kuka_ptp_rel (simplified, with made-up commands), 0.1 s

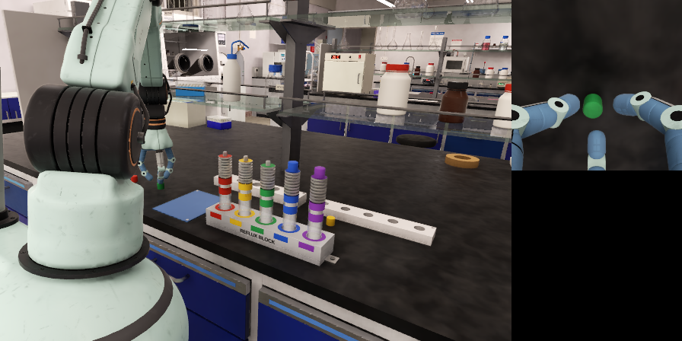R joints -41 36 98 -8 40 -11, 371 350 858, 0 1 -100, 52 85 0, 36, tips 0 -26 146, 23 13 146, -22 13 146. Torso joints 260. Base. Camera -284 -437 1205, 79 53 -31, 56 -83 2

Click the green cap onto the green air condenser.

PTP_REL {A1 0.20, A2 0.08, A3 0.08, A4 -0.01, A5 -0.18, A6 -0.17}
GRIP(35.6)
